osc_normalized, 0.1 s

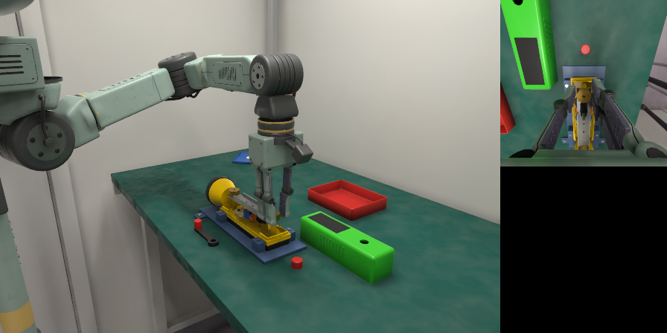R 483 -369 82, 0 -1 -100, -95 31 0, 27. Base. Camera -29 -739 376, 73 61 -31, 64 -77 -2

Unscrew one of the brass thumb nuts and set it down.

[-0.003, -0.021, 0.000, 0.000, 0.000, 0.000, 0.55, 0.000, 0.000, 0.000]
